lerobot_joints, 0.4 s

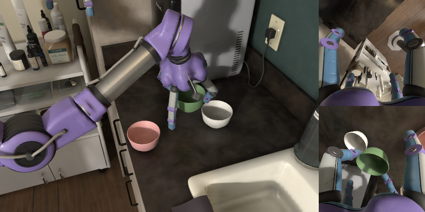R joints 52 20 62 62 -117 -74, 798 -436 143, 36 10 -93, -26 97 0, 95, tips 0 -57 179, 121 0 176, 0 58 178, -116 0 177. L joints 95 -23 18 122 148 -151, 725 -44 365, 0 0 -100, -42 -91 0, 195, tips 0 110 179, 110 0 179, 0 -110 179, -110 0 179. Camera 272 -867 680, 51 55 -66, 71 -70 -4
{"right_j1.pos": 51.8, "right_j2.pos": 20.2, "right_j3.pos": 61.8, "right_j4.pos": 61.7, "right_j5.pos": -116.5, "right_j6.pos": -74.1, "right_grip.pos": 49, "right_thumb_x.pos": 0.0, "right_thumb_y.pos": -57.3, "right_thumb_z.pos": 178.8, "right_index_x.pos": 120.6, "right_index_y.pos": 0.0, "right_index_z.pos": 175.6, "right_middle_x.pos": 0.3, "right_middle_y.pos": 57.6, "right_middle_z.pos": 178.4, "right_ring_x.pos": -116.3, "right_ring_y.pos": 0.0, "right_ring_z.pos": 177.0, "left_j1.pos": 95.3, "left_j2.pos": -23.3, "left_j3.pos": 17.9, "left_j4.pos": 122.1, "left_j5.pos": 148.0, "left_j6.pos": -150.7, "left_grip.pos": 100, "left_thumb_x.pos": 0.0, "left_thumb_y.pos": 109.8, "left_thumb_z.pos": 178.8, "left_index_x.pos": 109.9, "left_index_y.pos": 0.0, "left_index_z.pos": 178.8, "left_middle_x.pos": 0.0, "left_middle_y.pos": -109.9, "left_middle_z.pos": 178.8, "left_ring_x.pos": -109.9, "left_ring_y.pos": 0.0, "left_ring_z.pos": 178.8}

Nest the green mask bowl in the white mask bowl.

{"right_j1.pos": 57.5, "right_j2.pos": 18.6, "right_j3.pos": 52.4, "right_j4.pos": 48.1, "right_j5.pos": -107.3, "right_j6.pos": -64.9, "right_grip.pos": 41, "right_thumb_x.pos": 0.0, "right_thumb_y.pos": -48.0, "right_thumb_z.pos": 176.9, "right_index_x.pos": 120.4, "right_index_y.pos": 0.0, "right_index_z.pos": 175.7, "right_middle_x.pos": 0.0, "right_middle_y.pos": 43.5, "right_middle_z.pos": 175.5, "right_ring_x.pos": -116.2, "right_ring_y.pos": 0.0, "right_ring_z.pos": 177.1, "left_j1.pos": 95.3, "left_j2.pos": -23.3, "left_j3.pos": 17.8, "left_j4.pos": 122.2, "left_j5.pos": 148.0, "left_j6.pos": -150.7, "left_grip.pos": 100, "left_thumb_x.pos": 0.0, "left_thumb_y.pos": 109.8, "left_thumb_z.pos": 178.8, "left_index_x.pos": 109.9, "left_index_y.pos": 0.0, "left_index_z.pos": 178.8, "left_middle_x.pos": 0.0, "left_middle_y.pos": -109.9, "left_middle_z.pos": 178.8, "left_ring_x.pos": -109.9, "left_ring_y.pos": 0.0, "left_ring_z.pos": 178.8}
